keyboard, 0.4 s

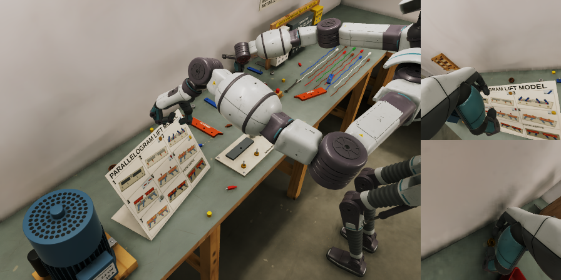R 172 1084 1789, 0 100 0, 18 0 98, 18, tips 24 31 133, 25 85 135, 8 54 93. L -128 740 905, 0 100 0, 100 0 0, 25, tips 24 -27 133, 25 -89 135, 9 -55 93. Base. Camera 1085, 0 67 74, 100 0 0

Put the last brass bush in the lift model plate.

R> f2 x4 thumb 0 4 0 index 0 -4 0
